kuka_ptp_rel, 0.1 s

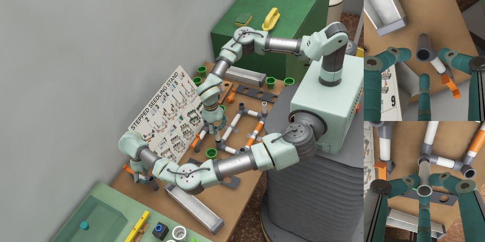R joints 95 -5 -99 87 -114 98 76, 433 120 149, 0 0 -100, -97 26 0, 17, tips 0 -16 146, 14 8 146, -15 9 146. L joints 76 45 -68 60 -144 117 57, 592 433 118, 0 0 -100, 9 100 0, 46, tips 0 31 147, 26 -15 147, -27 -15 147. Torso joints 333. Base. Camera -142 870 1329, 47 -46 -75, -83 -52 -20

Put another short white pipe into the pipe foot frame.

R: PTP_REL {A1 0.00, A2 -0.05, A3 -0.01, A4 -0.05, A5 0.01, A6 0.01, A7 0.00}
R: GRIP(1.5)
L: GRIP(46.3)
